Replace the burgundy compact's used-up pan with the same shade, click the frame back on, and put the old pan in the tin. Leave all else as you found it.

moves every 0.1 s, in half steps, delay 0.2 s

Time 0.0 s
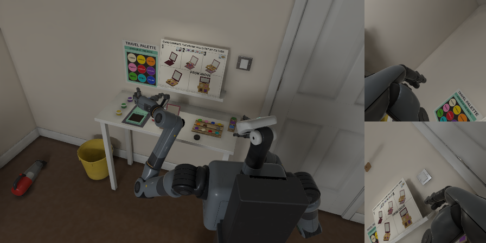C538 R592710519417499556551457574096t517487622i529606624m506607625r482607621e657755402 L470661512509511599599503490096t517513622i529394624m506393625r482393621e473741434

hold
Lt507496501i500497499m500499500
Lt537474501i501488494m500491498r500496499
Lt558444488i503473483m500475493r499487495
Lt551419468i504468476m500467487r497473485
Lt512412454i503476481m500470484r497470480
Lt484435462i501488489m500479484
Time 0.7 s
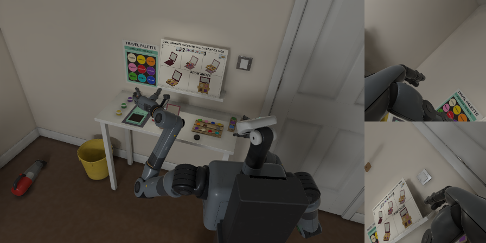C538 R592710519417499556551457574096t517487622i529606624m506607625r482607621e657755402 L470661512509511599599503490084t566478619i531378615m506376621r481384618e473741434

Lt482468481i501495494m500490491r499491492
Lt490492496i500498498m500498498r500497497
Lt496508507i498521516m500527517r501510508
Lt490521513i494555526m500573517r505549520
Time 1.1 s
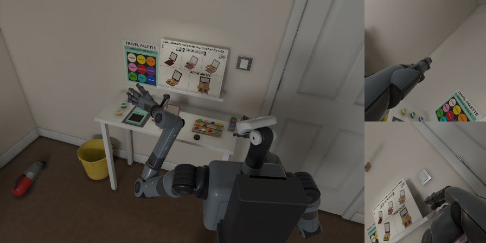C538 R592710519417499556551457574096t517487622i529606624m506607625r482607621e657755402 L470661512509511599599503490028t565401576i533362603m506350604r478359600e473741434

Lt480534511i492579521m500598482r508589500
Lt468543501i493568506m500575455r507586462
Lt470536494m500534455r504551448
Lt481521494
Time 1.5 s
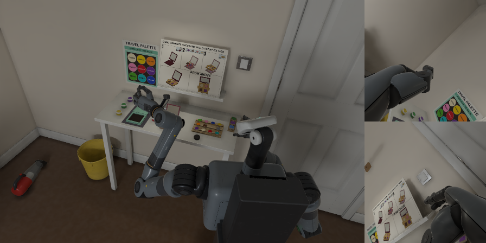C538 R592710519417499556551457574096t517487622i529606624m506607625r482607621e657755402 L470661512509511599599503490000t554419587i527411628m506422620r483409619e473741434

Lt490508494i500502499
Lt490504494i500498501r500500497
Rm500498500 Lt490502496i501493503
Rm500481499r501490501 Lt490502494
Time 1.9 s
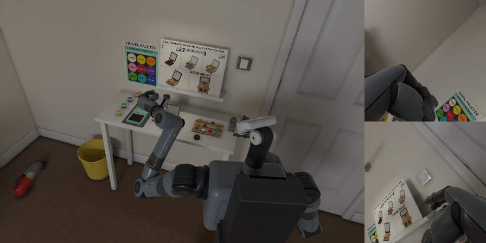C538 R592710519417499556551457574096t517487622i529606624m506607625r482607621e657755402 L470661512509511599599503490000t534452587i523461620m506456575r487460568e473741434

Rm500456486r504458495 Lt490502496
Ri500499500m500445464r505437468 Lt490502495
Rm500458457r504448448 Lt490502496
Rm500481469r501476454 Lt490502495
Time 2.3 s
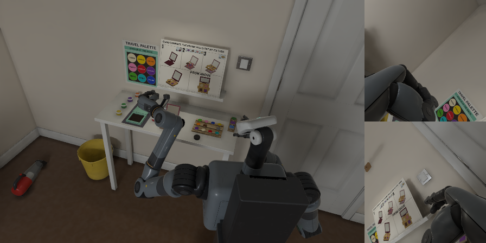C538 R592710519417499556551457574086t517487622i529606624m506574618r485579620e657755402 L470661512509511599599503490000t534454586i523461620m506456575r487460567e473741434

Rr500496476 Lt490502496
Rm500498493r500500492 Lt490502495
Rm500500495 Lt490502496
Lt490502495 B500500502
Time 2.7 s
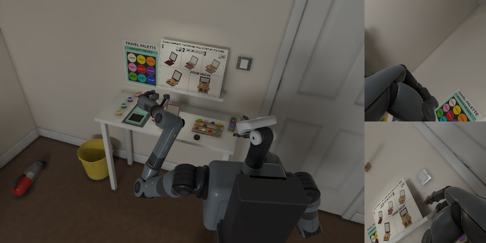C538 R592710519417499556551457574071t517487622i529605624m506544580r487540570e656755402 L470661512509511599599503490000t534454586i523462620m506456575r487460567e473741434

Lt490502496 B500500508
Lt490502495 B500500516
Lt490502496 B500500524
R497500500 L499500499t490502495 B500500531
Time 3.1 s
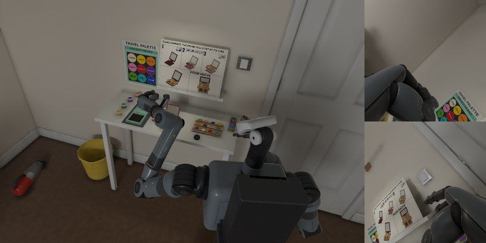C538 R591710519416499555550457575071t517487622i529605624m506544575r487540567e656755404 L468661511508511599600503492000t534454586i523462620m506456575r487460567e471741432

L499500499t490502496 B500500538
L499500499t490502495 B500500545
Lt490502496 B500500551
L499500499t490502495 B500500556
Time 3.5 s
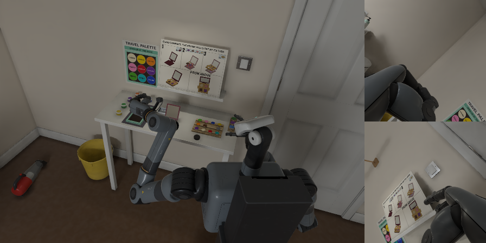C538 R577710521411499546542457580071t517487622i529605624m506544575r487540567e653755414 L456661500498511599600503502000t534454586i523462620m506456575r487460567e467741421

Lt490502496 B500500562
R499500499 L499500499t490502495 B500500567
Lt490502496 B500500571
L500500497t490501495 B500500575
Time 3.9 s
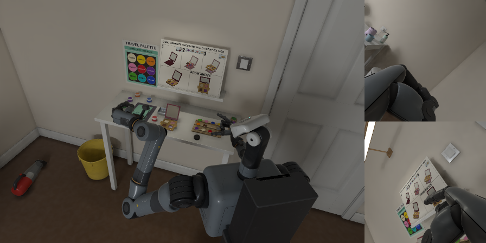C538 R552710520404499529527457586071t517487622i529605624m506544575r487540567e646756429 L437661477480511597598503520000t534454586i523462620m506456575r487460567e462741401

R500498500 Lt490502496 B500500578
Lt490501495 B500500580
Lt490502496 B500500582
Lt490501495 B500500583
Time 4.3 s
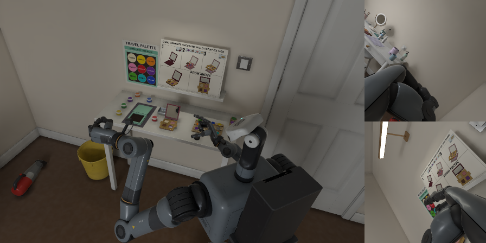C538 R522710512400499506506457590071t517487622i529605624m506544575r487540567e634756445 L419661444458511590591503542000t534454586i523462620m506456575r487460567e461741375

Lt490502496 B500500583
R500500500 Lt490501495 B500500583
Lt490502496 B500500581
Lt490501495 B500500579
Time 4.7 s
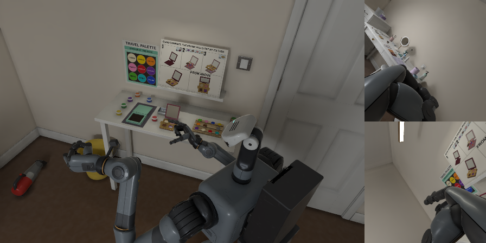C538 R491710496402499481483457589071t517487622i529605624m506544575r487540567e617756459 L409661404437511577577503563000t534454586i523462620m506456575r487460567e468741348

Lt490502496 B500500576
Lt490501495 B500500573
Lt490502496 B500500568
Lt490501495 B500500563
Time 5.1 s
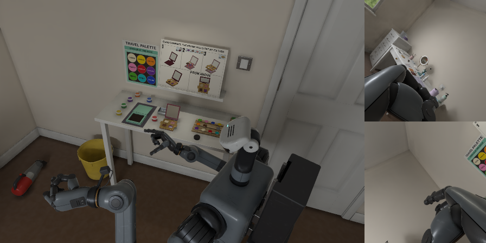C538 R467710474409499458463457582071t517487622i529605624m506544575r487540567e598756468 L409661365420511559560503580000t534454586i523462620m506456575r487460567e479741325

Lt490502496 B500500558
Lt490501495 B500500552
R501500501 Lt490502496 B500500546
L499500501t490501495 B500500540
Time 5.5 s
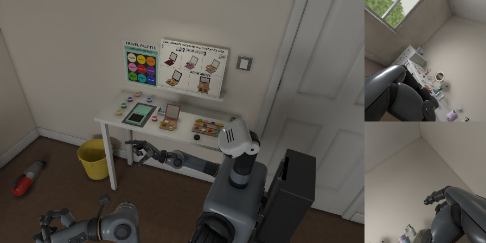C538 R452710453419499442448457574071t517487622i529605624m506544575r487540567e582756472 L416661335411511543544503590000t534454586i523462620m506456575r487460567e492741310

R501500501 Lt490502496 B500500533
L500498503t490501495 B500500525
Lt490502496 B500500518
R501500504 L500500503t490501495 B500500510
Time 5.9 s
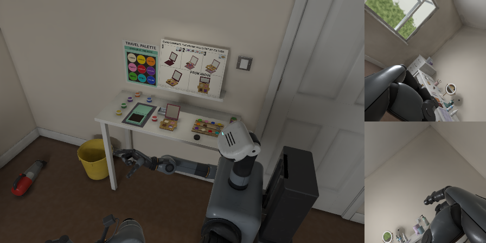C538 R445710439426499433440457567071t517487622i529605624m506544575r487540567e573756473 L423661318406511533533503594000t534454586i523462620m506456575r487460567e500741302

Lt490502496 B501500502
Lt490501495 B508500491
R500500500 L499500501t490502496 B520500478
L493502504t490501495 B532499464
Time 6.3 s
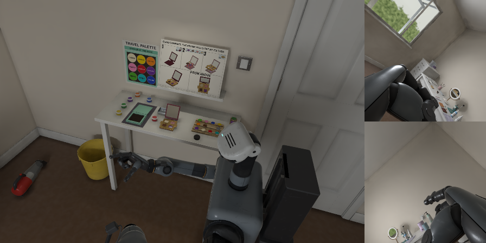C538 R444710436428499431438457565071t517487622i529605624m506544575r487540567e571755474 L424661315405511530531503595000t534454586i523462620m506456575r487460567e499741302

L489504506t490502496 B542498453
R497502506 Lt490501495 B551497444
L499498504t490502496 B557497439
L497500506t490501495 B561496436
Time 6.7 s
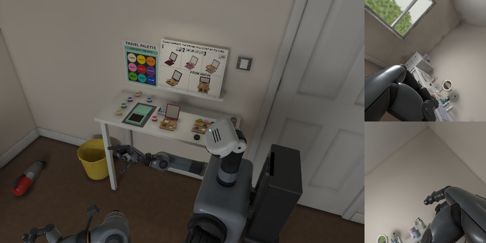C538 R436710455420499440446457572071t517487622i529605624m506544575r487540567e567755478 L402661337410511541542503591000t534454586i523462620m506456575r487460567e471741317

Lt490502496 B563496434
Lt490501495 B562496435
Lt490502496 B559497439
Lt490501495 B552497445
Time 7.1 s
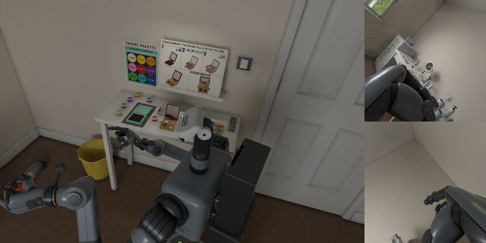C538 R427710490410499457462457582071t517487622i529605624m506544575r487540567e560755487 L369661382420511559559503581000t534454586i523462620m506456575r487460567e434741348

Lt490502496 B544498454
L506496494t490501495 B535498464
Lt490502496 B524499477
R501498496 Lt490501495 B511499490
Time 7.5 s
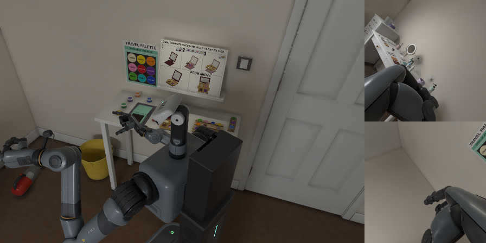C538 R425710520404499472476457587071t517487622i529605624m506544575r487540567e556755494 L351662422430511571571503570000t534454586i523462620m506456575r487460567e410741376

R501496493 L504498490t490502496 B502500496
R501496493 Lt490501495 B499500490
L503498497t490502496 B499500478
R500502506 L499500507t490501495 B500500465
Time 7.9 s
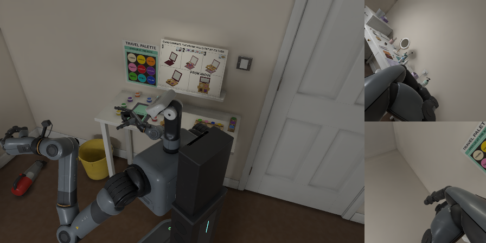C538 R426710525403499476479457588071t517487622i529605624m506544575r487540567e556755494 L348661429433511573574503567000t534454586i523462620m506456575r487460567e408741380

L500500508t490502496 B500500456
Lt490501495 B500500449
Lt490502496 B500500443
R503500500 Lt490501495 B500500437
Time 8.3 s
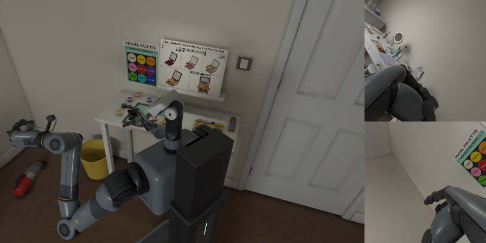C538 R438710534401499486488457589071t517487622i529605624m506544575r487540567e565755488 L350661447441511580581503559000t534454586i523462620m506456575r487460567e403741393

Lt490502496 B500500431
L501500501t490501495 B500500426
Lt490502496 B500500423
Lt490501495 B500500421
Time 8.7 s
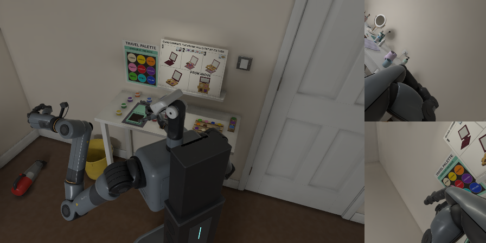C538 R462710546400499506506457590071t517487622i529605624m506544575r487540567e578755475 L359661479458511590591503542000t534454586i523462620m506456575r487460567e400741416

Lt490502496 B500500421
Lt490501495 B500499422
Lt490502496 B500499424
Lt490501495 B500499426
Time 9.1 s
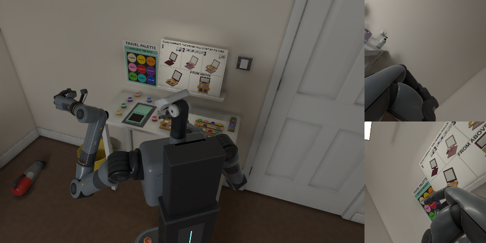C538 R494710553405499530528457586071t517487622i529605624m506544575r487540567e590755457 L378661513481511598598503519000t534454586i523462620m506456575r487460567e403741442

Lt490502496 B499499431
Lt490501495 B499499437
Lt490502496 B500499445
Lt490501495 B500499452
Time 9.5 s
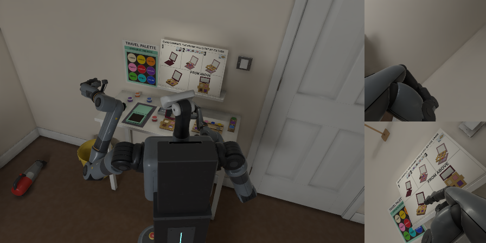C538 R524710553414499550546457578071t517487622i529605624m506544575r487540567e596755439 L402661540503511599600503497000t534454586i523462620m506456575r487460567e410741464

Lt490502496 B500499461
Lt490501495 B500499469
R497500500 L497498497t490502496 B500499479
Lt490501495 B500499490
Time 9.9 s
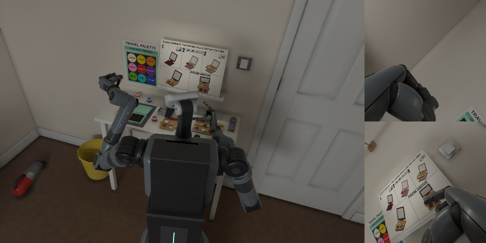C538 R543710550421499562556457570071t517487622i529605624m506544575r487540567e598755428 L420661553517511598598503483000t534454586i523462620m506456575r487460567e417741477

L497500497t490502496
Lt490501495
Lt490502496
Lt490501495
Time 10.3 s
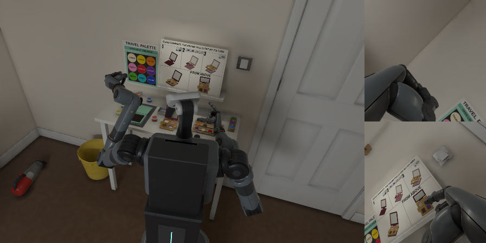C538 R546710549423499564558457569071t517487622i529605624m506544575r487540567e598755426 L423661556520511597598503480000t534454586i523462620m506456575r487460567e418741478

R500500500 Lt490502496
Lt490501495
Lt490502496
Lt490501495
Lt490502496
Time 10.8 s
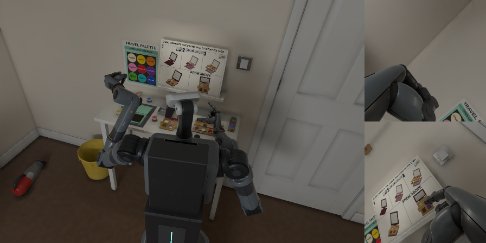C538 R546710549423499564558457569071t517487622i529605624m506544575r487540567e598755426 L423661555519511597598503480000t534454586i523462620m506456575r487460567e418741478

Lt490501495
R497500500 Lt490502496 B500500500
R489498500499496499500 Lt490501495
R472496503496490499500 Lt490502496
R452494504493482499500 Lt490501495
R432492504491476497500e515492545 Lt490502496
R418492502489472495500e518488556 Lt490501495
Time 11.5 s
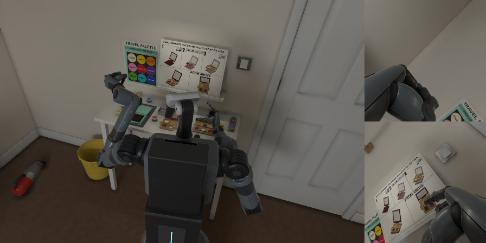C538 R541710550420501560554458573071t517487622i529605624m506544575r487540567e598755430 L423661555519511597598503480000t534454586i523462620m506456575r487460567e418741478

R405496498484468490500e517484566 Lt490502496
R397500492480466486500e517476575 Lt490501495
R394504486477466481500e520468583 Lt490502496
R396512481474466475500e520460589 Lt490501495
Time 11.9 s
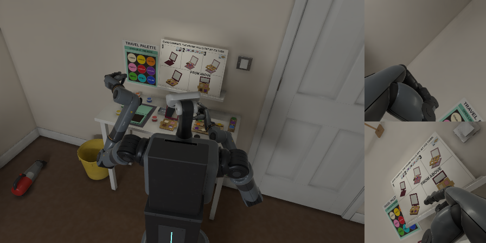C538 R524709549410508543537462585071t517487622i529605624m506544575r487540567e600753440 L423661555519511598598503480000t534454586i523462620m506456575r487460567e418741478

R406522476473470471500e517452592 Lt490502496
R419532475470478465500e516442593 Lt490501495
R436538477471484458500e513432593 Lt490502496
R456540482472492454500e509422589 Lt490501495
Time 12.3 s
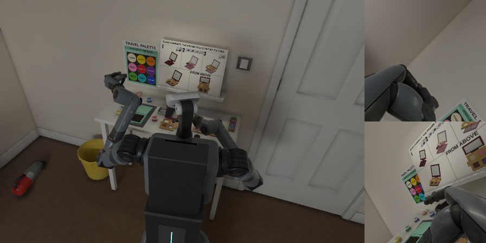C538 R499714543407534513506478597071t517487622i529605624m506544575r487540567e604742465 L423661555519511598598503480000t534454586i523462620m506456575r487460567e418741478

R477540489476502452500e504416582 Lt490502496
R499538499481512451500e503410575 Lt490501495
R519532510485520452500e500408566 Lt490502496
R534520516489524454500e497406558 Lt490501495
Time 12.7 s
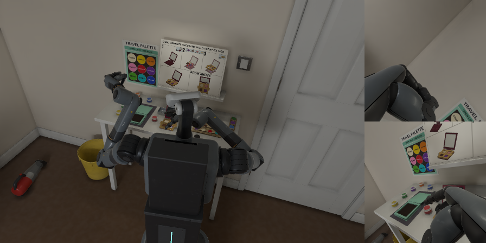C538 R491723539421561501498496600071t517487622i529605624m506544575r487540567e605729479 L423661555519511598598503480000t534454586i523462620m506456575r487460567e418741478

R546508522495530456500e492412548 Lt490502496
R551498524501532462500e492416537 Lt490501495
R556488526504534467500e495420528 Lt490502496
R554480524505532472500e492426523 Lt490501495
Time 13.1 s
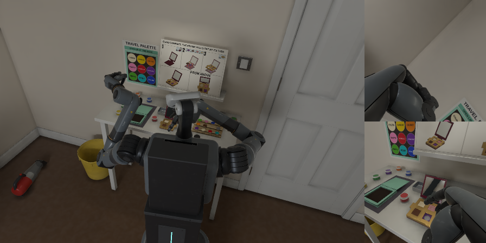C538 R501729543451587510520500598071t517487622i529605624m506544575r487540567e604705493 L423661555519511598598503480000t534454586i523462620m506456575r487460567e418741478

R549476522507528476500e489438517 Lt490502496
R541476518510524481500e493454510 Lt490501495
R533480512508520486500e493466507 Lt490502496
R523484508505514491500e496474504 Lt490501495
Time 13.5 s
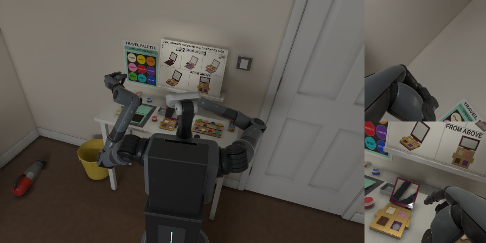C538 R513725549473593524541489590071t517487622i529605624m506544575r487540567e603691496 L423661555519511598598503480000t534454586i523462620m506456575r487460567e418741478

R513492504503506494500e499486501 Lt490502496
R504498501500502497500e499494501 Lt490501495
Lt490502496
Lt490501495
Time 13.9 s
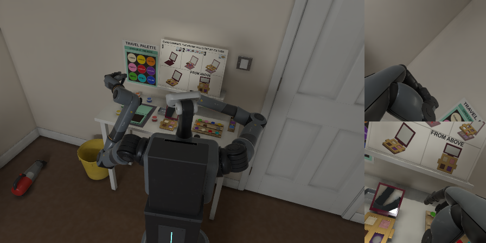C538 R518723551480594529548483586071t517487622i529605624m506544575r487540567e603687497 L423661555519511597598503480000t534454586i523462620m506456575r487460567e418741478

Lt490502496
R499506504t500504501i499491501 L503504500500504503500t490501495
R497528517t500509502i499486502 L513522507496514510500t490502496
R498546528t500511501i499485497 L520538511493522516500t490501495e506526462
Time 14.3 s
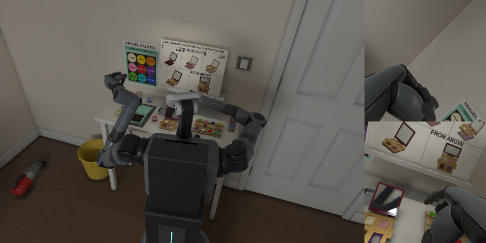C538 R517723551481594529548484586071t517487622i529605624m506544575r487540567e602688497 L423661555520511597598503480000t534454586i523462620m506456575r487460567e418741477

R496544527t500512500i499487492 L520540511495522517500t490502496e553544482
R496534521501500501500t500511495i499488486 L519536510495522517500t490501495e631556523
R500530520t500512488i499489487 L520534511495522517500t490502496e669544541
R500524514t500512485i499490492 L527544515492526520500t490501495e659522531
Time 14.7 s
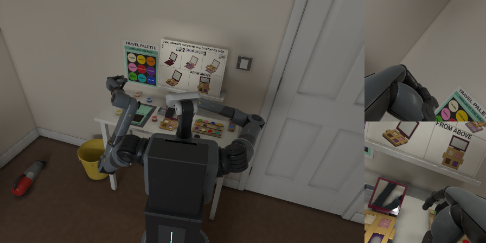C538 R516731557481594529548484586047t517501623i527584619m506544575r487540567e601692498 L427669557533518593593513465000t534454586i523462620m506456575r487460567e432751475

Rt500511488i499491497 L533558518489534526500t490502496e575516492
R497502500t500511494i500496500 L536566518488540530500t490501495e462518447
Rt500501500i500498500 L536568518488540530500t490502496e415514435
Rt500506499i499492498m500500498r500500498 L537570519488542530500t490501495
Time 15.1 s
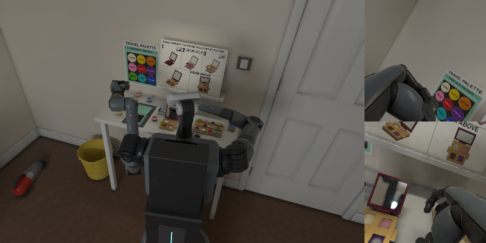C538 R517735559480594529549484586025t517516608i526572609m506544575r487540567e600693498 L435681561549531581579524443000t534454586i523462620m506456575r487460567e447755474

Rt500503500i500499500m500499500r500501500 L540570522486542531500t490502496
Rt500502499i500499500 L541568523486542531500t490501495
Rt500501500i500503501m500500501r500500501 L541570523488542530500t490502496
L540570522488542530500t490501495
